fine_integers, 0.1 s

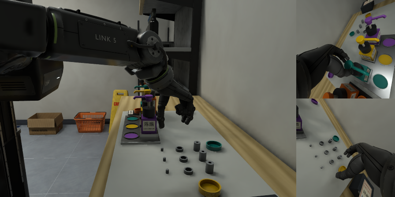R 501 -290 1034, 0 0 -100, 93 38 0, 59, tips 13 3 104, 20 75 105, 5 75 105, -8 33 55, -18 32 50. L 482 169 1048, -4 -4 -100, -77 63 1, 28, tips 13 -17 105, 20 -58 106, 5 -58 105, -8 -36 47, -18 -35 42. Base. Camera 379 -780 1217, 11 96 -24, 99 -11 0
50130,-28986,103444,17522,26045,41,5910,1255,313,10431,1988,7492,10540,533,7474,10539,-812,3337,5536,-1750,3249,4973,48190,16902,104834,13195,-27905,290,2837,1255,-1697,10469,2022,-5771,10582,514,-5818,10541,-834,-3604,4651,-1840,-3536,4221,0,0,0

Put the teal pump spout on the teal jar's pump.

50095,-29004,103466,17524,26047,52,5964,1260,328,10433,1984,7497,10541,519,7413,10541,-815,3343,5538,-1727,3241,4975,48106,16847,105879,13188,-27903,278,3483,1255,-1497,10469,2022,-6271,10582,512,-6132,10537,-834,-3504,4851,-1840,-3436,4421,1,5,-3
